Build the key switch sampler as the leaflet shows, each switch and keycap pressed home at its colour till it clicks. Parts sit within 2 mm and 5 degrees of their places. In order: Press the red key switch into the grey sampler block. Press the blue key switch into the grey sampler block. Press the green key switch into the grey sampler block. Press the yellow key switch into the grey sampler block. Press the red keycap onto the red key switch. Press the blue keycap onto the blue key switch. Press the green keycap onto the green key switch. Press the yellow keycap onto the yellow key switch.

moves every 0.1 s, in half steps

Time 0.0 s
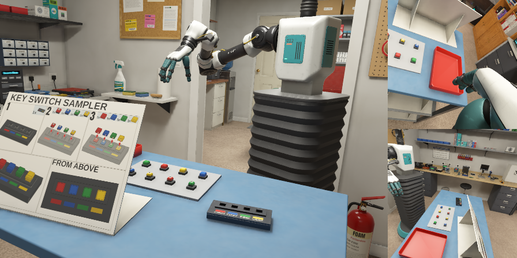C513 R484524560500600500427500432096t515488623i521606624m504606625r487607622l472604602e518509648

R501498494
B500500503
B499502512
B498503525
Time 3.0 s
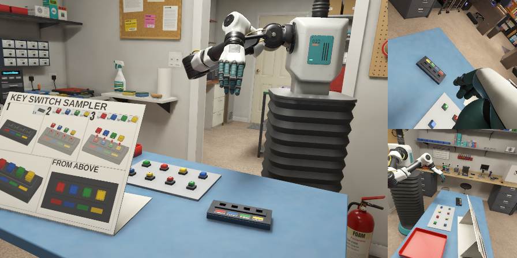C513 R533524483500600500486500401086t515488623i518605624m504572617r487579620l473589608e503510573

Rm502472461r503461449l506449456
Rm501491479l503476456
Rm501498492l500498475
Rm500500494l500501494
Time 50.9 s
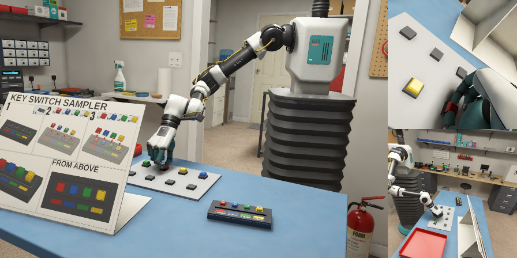C513 R478592488500600500460500408005t518531607i518560608m506543567r490540559l479540554e515529586

hold
Rm500500497l500501498
R501494498m500501498r499501498
R503486499
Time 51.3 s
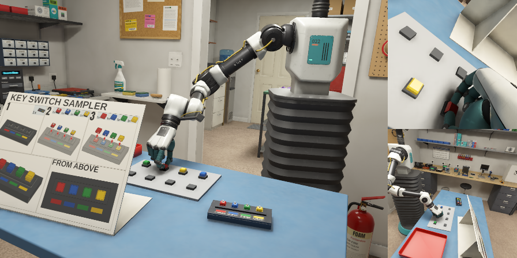C513 R478592488500600500460500408006t518531607i518560608m506544564r490541557l479541552e515529585

R506472492
R514460482m500501499r500502499l500501499
R525452465500498500500
R539454446500496500500
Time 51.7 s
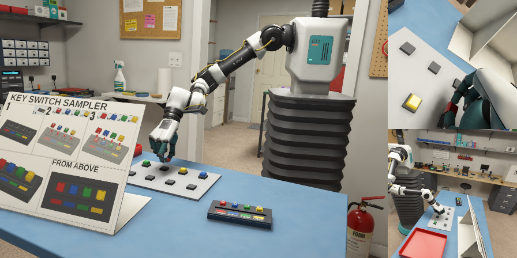C513 R481584483500600500461500408006t518531607i518560608m506545563r490543556l478542551e513527584

R553462428500496500500
R559470416500496500500
R562478410502496501500
R562486410502494501500
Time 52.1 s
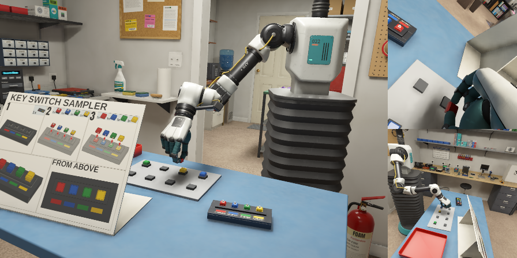C513 R493579465500600500463500407006t518531607i518560608m506545563r490543556l478542551e525540566

R564490411
R564494411500496500500
R566494412500496500500
R563496413499494502500
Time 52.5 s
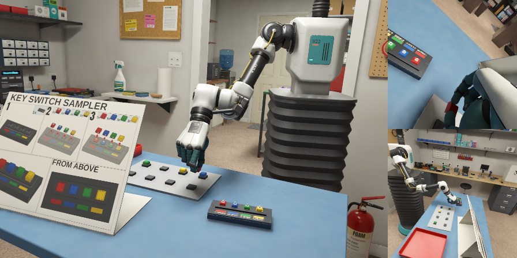C513 R506578446500600501467501406006t518531607i518560608m506545563r490543556l478542551e542546544

R561496417
R557496421497496501500
R550496434500496500500
R543496443
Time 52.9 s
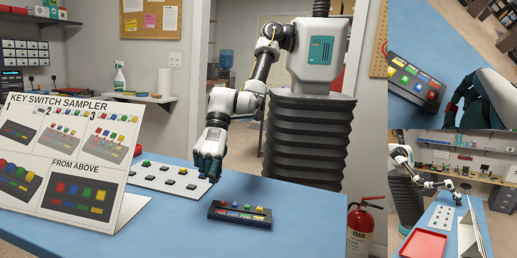C513 R517578430500600501470501405006t518531607i518560608m506545563r490543556l478542551e554542527

R536498453499498502500
R530504464497498501500
R521508477
R509510491
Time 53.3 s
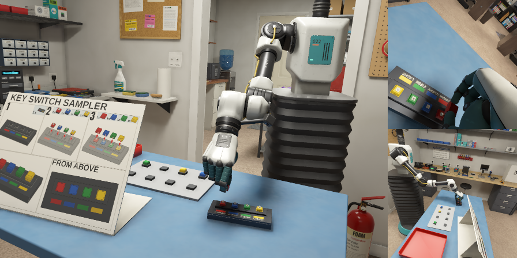C513 R522580423500600500471500404006t518531607i518560608m506545563r490543556l478542551e559538520

R504508497
hold
hold
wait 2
R503496504
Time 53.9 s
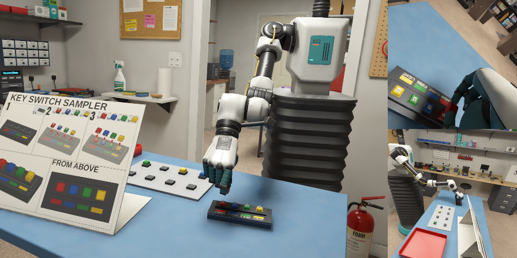C513 R522581422500600500471500404006t518531607i518560608m506545563r490543556l478542551e559537519

hold
R503496504
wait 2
R500506504500496500500
R497514505500494500500
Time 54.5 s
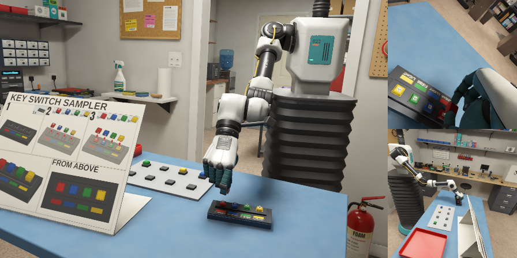C513 R522582423500600500472500404006t518531607i518560608m506545563r490543556l478542551e559538520

R497518505500494500500
R498516504500494500500
R501514503
R501510503
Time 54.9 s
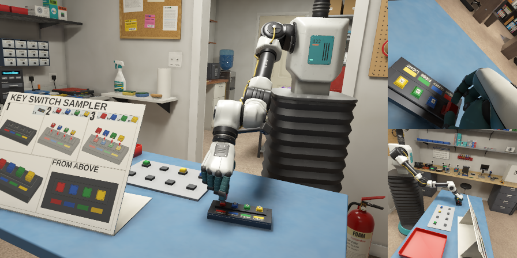C513 R521586423500600500475500403006t518531607i518560608m506545563r490543556l478542551e558538520

R504506502
R503506504
R502506501
R502504501
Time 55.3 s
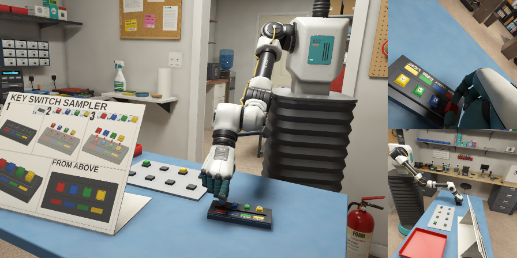C513 R521588423500600500475500403006t518532607i518560609m506545563r490543556l478542551e558537520

hold
R503500504
hold
hold
R503506504
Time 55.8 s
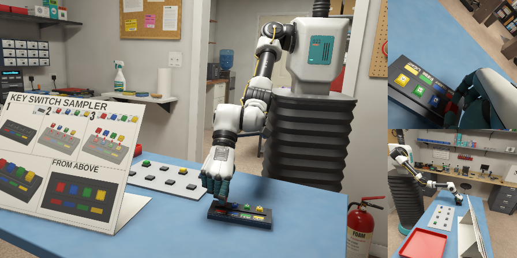C513 R521588423500600500475500403006t518532607i518560608m506545563r490543556l478542551e558537520

R503510504
R503514504
R503516504
R503516504
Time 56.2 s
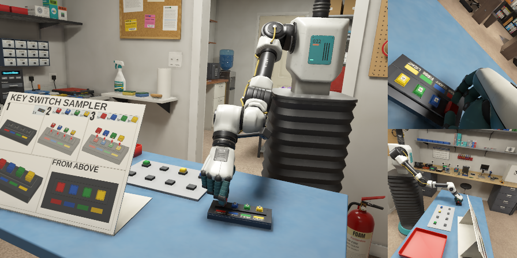C513 R521589423500600499475499403006t518532606i518560608m506545563r490543556l478542551e558537520

hold
Rt499508496
hold
R503514504t499506497i502491496
R503510504t500502499i501497499
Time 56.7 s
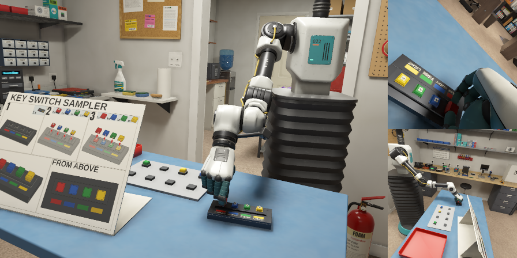C513 R521589423500600499475499403006t518532606i518560608m506545563r490543556l478542551e558537520

R503504504t500499500i500501500
R503500504t500496501i499503500
R503496504t500494501i499505500
R503494504t499492501i499509500m500499505r500498504l500498504
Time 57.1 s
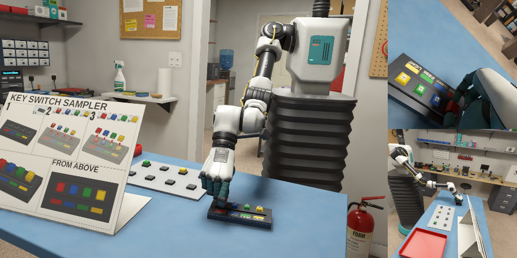C513 R521589423500600500475500403011t518528607i518563608m506545563r490543556l478542551e558538520

R504488502t499496500i499507500m500500506l500499503
R504484502i499503500m500500506r500498507l501498506
R503476504m500500506r500500504
R500466513499502502500i500499500m500499505r500500503l500500503
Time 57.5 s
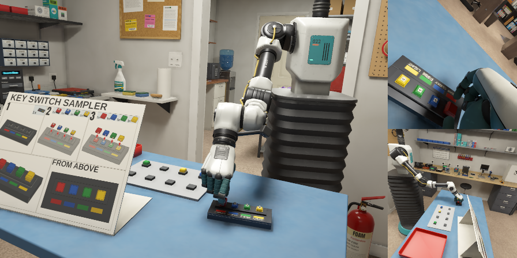C513 R522587423500600500475500403018t517524607i517569608m506545570r490541562l479540556e558538520

R494458529t500501500m500499504r500500502l500500502
R490460554500504500500r500500502l500500502
R485468578501506498500r500500502l501499502
R483478595501508498500r500500502
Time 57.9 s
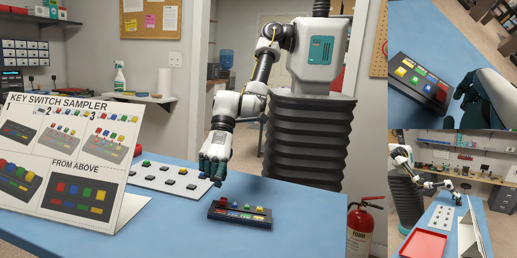C513 R519580434500600500472500404017t517525607i517569608m506543574r490541564l478539559e555544531

R480486600500510500500
R480496604500510500500r500499501
R480502604501508498500
R482508596503508499500
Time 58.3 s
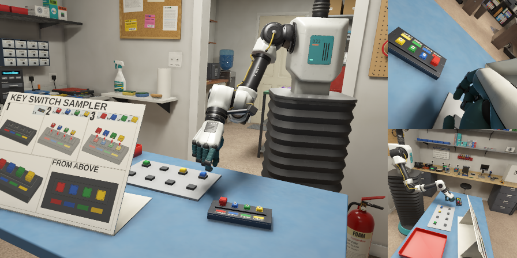C513 R515579455500600499466499406016t517525607i517569608m506543574r490540566l479539559e546551552

R485514587503508499500
R487520572500506500500
R491522556500504500500
R493526539500504500500
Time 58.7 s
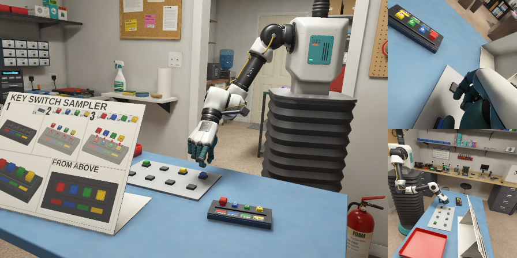C513 R512583471500600500461500408016t517525607i517569608m506543574r490540566l479539559e539550570

R497526523
R499524511
R500516504
hold
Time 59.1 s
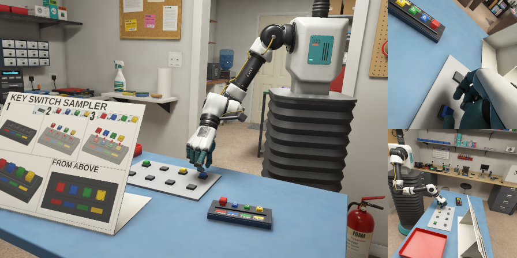C513 R511588474500600500460499408016t517525607i517569608m506543574r490540566l479539559e539550575

hold
R503498499
hold
hold
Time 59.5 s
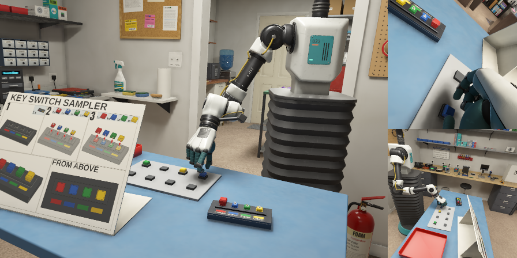C513 R511588474500600500460500408016t517525607i517569608m506543574r490540566l479539559e539550575

R498502499
R496506500500502500500
R497510501
R500512500t500505500i501495500
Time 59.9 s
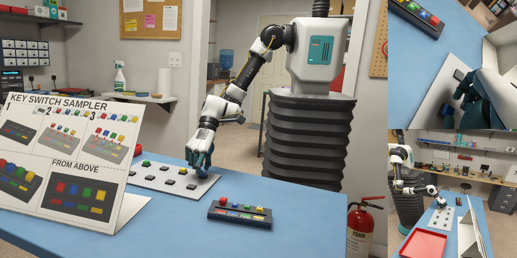C513 R510590474500600500460500409016t517525607i517569608m506543574r490540566l479539559e539550574

R502512501
R503508499i501495500
Ri500495500
R503498499t500501499i500495500
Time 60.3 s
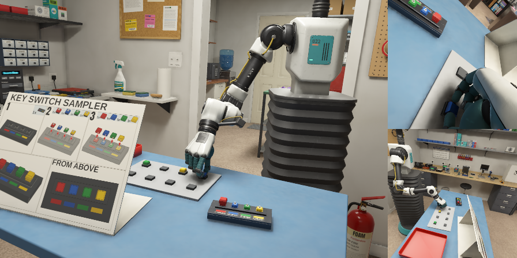C513 R510592474500600500460500409008t517530607i518563608m506543574r490540566l479539559e540551574

Rt500502500i500495500
Rt500503500i501495500
Rt500501499i500498499
Rt501504497i501495497m500500498r500500498l500501498
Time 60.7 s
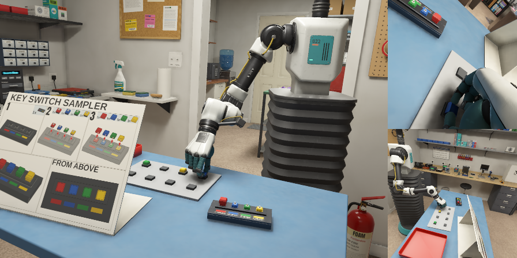C513 R510592474500600500460499408006t517531607i518560609m506543574r490540566l479539559e540551574

Rt501508495i502492494m500500497r500500497l500500497
Rt501509496i502491495m500500497l501500497
Rt500510496i502489495m500500497r500500497l501500498
Rm500500497r500500497l501501498
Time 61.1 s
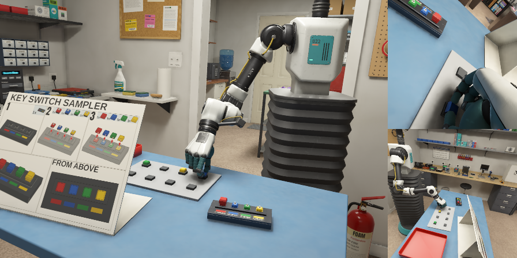C513 R510592474500600500460500408006t518532607i519560608m506544570r490540563l479539556e540551574

Rm500500497l500500498
R501500498t501510495m500500497r500500497l500500498
hold
Rm500500497r500501497l500501498
hold
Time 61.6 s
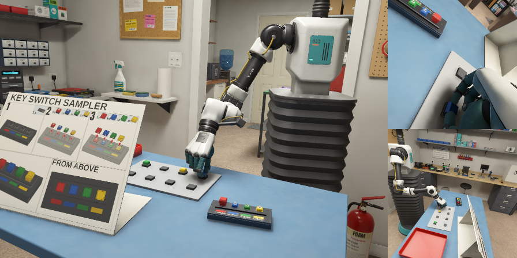C513 R510592474500600500460499408005t518531607i519560609m507544566r490540558l479540553e540551574

hold
R502492501m500501498r499501498l500501499
R504480497
R507464486500498500500
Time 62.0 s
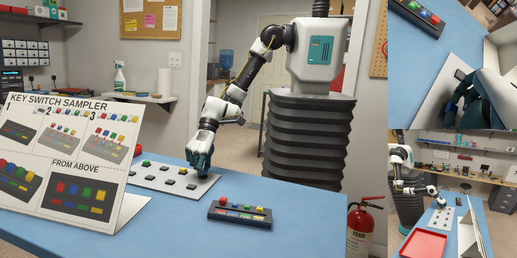C513 R511590474500600500460500408006t518531607i519560609m507545563r490541557l478541552e540551574

R513456471
R520454447500496500500r500502499l500501499
R530458425502494501500
R536464408502492501500
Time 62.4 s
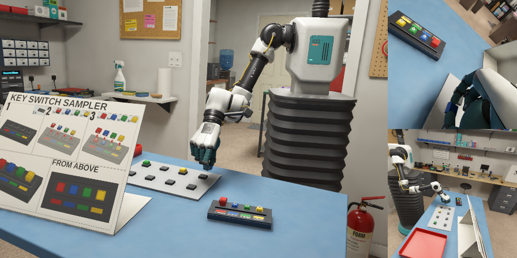C513 R515581461500600500463500407006t518531607i519560609m507545563r490543556l478542551e544552561

R539472403500492500500
R540482401500492500500
R540488401500492500500
R537492407499492502500
